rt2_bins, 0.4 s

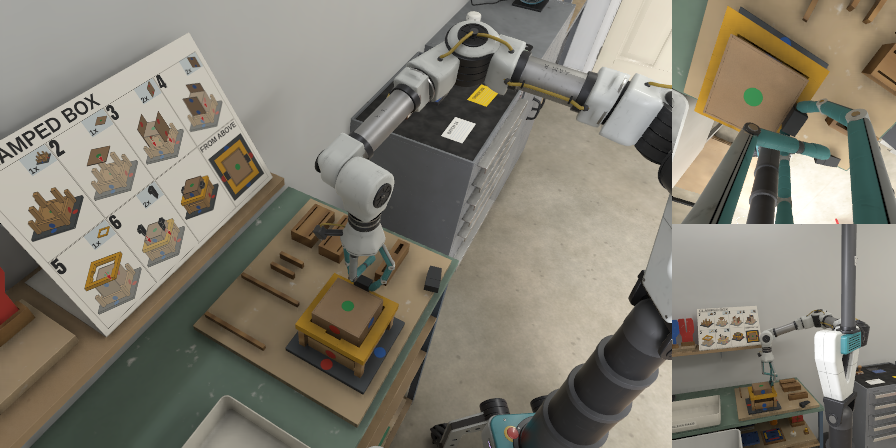R 568 -154 159, 0 0 -100, -57 -82 0, 57, tips 0 53 154, 22 14 201, -22 14 200. Base. Camera 665 468 1027, -5 -68 -73, -100 6 1

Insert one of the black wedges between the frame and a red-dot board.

0 128 128 114 128 128 128 194 128 128 128 128 128 128 128 128 128 128 128 128
